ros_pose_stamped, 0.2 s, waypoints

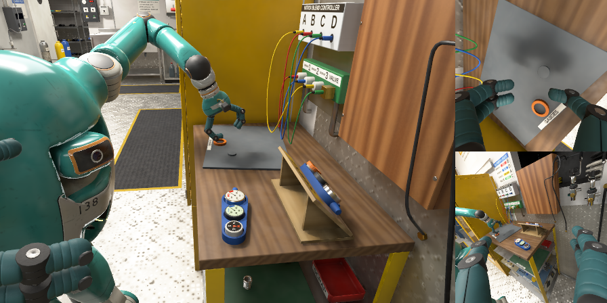R 310 -317 317, 59 79 -14, 77 -61 -19, 126, tips 0 -75 146, 12 74 147, -12 74 147. L 377 403 81, 39 17 -90, -76 -50 -42, 49, tips 0 34 130, 12 -32 131, -12 -33 131. Base. Camera 479 -473 445, -11 89 -44, 99 13 1
right_pose: {position: {x: 0.3103, y: -0.3167, z: 0.3169}, orientation: {x: -0.705, y: -0.270, z: -0.554, w: 0.350}}
right_gripper: {position: 0.1261}
right_thumb: {thumb_x: 0.0000, thumb_y: -0.0749, thumb_z: 0.1456}
right_index: {index_x: 0.0115, index_y: 0.0736, index_z: 0.1467}
right_middle: {middle_x: -0.0115, middle_y: 0.0736, middle_z: 0.1467}
left_pose: {position: {x: 0.3766, y: 0.4029, z: 0.0809}, orientation: {x: -0.854, y: 0.472, z: -0.134, w: 0.172}}
left_gripper: {position: 0.0490}
left_thumb: {thumb_x: 0.0000, thumb_y: 0.0337, thumb_z: 0.1299}
left_index: {index_x: 0.0115, index_y: -0.0322, index_z: 0.1314}
left_middle: {middle_x: -0.0115, middle_y: -0.0326, middle_z: 0.1311}
base: {forward: 0.0000, left: 0.0000, turn_left: 0.000}

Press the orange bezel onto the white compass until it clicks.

right_pose: {position: {x: 0.3110, y: -0.3165, z: 0.3168}, orientation: {x: -0.705, y: -0.270, z: -0.554, w: 0.350}}
left_pose: {position: {x: 0.3536, y: 0.4448, z: 0.0587}, orientation: {x: -0.870, y: 0.474, z: -0.072, w: 0.117}}
left_thumb: {thumb_x: 0.0000, thumb_y: 0.0340, thumb_z: 0.1301}
left_index: {index_x: 0.0115, index_y: -0.0325, index_z: 0.1315}
left_middle: {middle_x: -0.0115, middle_y: -0.0322, middle_z: 0.1318}
base: {forward: -0.0001, left: 0.0000, turn_left: 0.000}
